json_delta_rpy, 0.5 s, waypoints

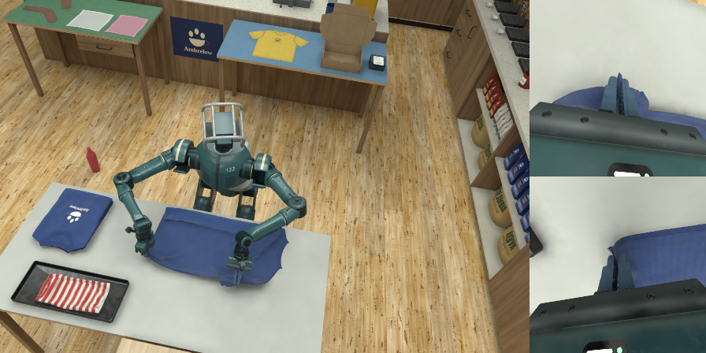R 533 -253 843, 12 0 -99, -99 1 -12, 4. L 615 213 924, 52 -1 -85, 1 -100 1, 6. Base. Camera 1457 373 2618, -66 -7 -75, -18 98 7

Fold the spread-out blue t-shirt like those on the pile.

{"right": {"position": {"x": -16.7, "y": 0.2, "z": 8.1}, "rotation": {"roll": 0.2, "pitch": -5.3, "yaw": 0.2}, "grip": 0.01}, "left": {"position": {"x": -56.9, "y": 2.2, "z": 38.7}, "rotation": {"roll": 0.1, "pitch": 1.4, "yaw": 0.0}, "grip": 0.07}, "base": {"forward": -0.2, "left": 0.0, "turn_left": 0.0}}
